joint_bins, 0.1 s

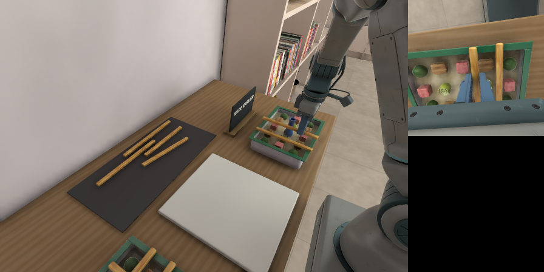R joints 11 27 -53 124 32 43 -80, 288 -330 86, 0 -1 -100, 9 100 -1, 12. Torso joints 544. Base. Camera 278 387 537, 37 -70 -62, -87 -49 4

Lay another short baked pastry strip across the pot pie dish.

131 131 132 128 131 125 126 23 128 128 128 128
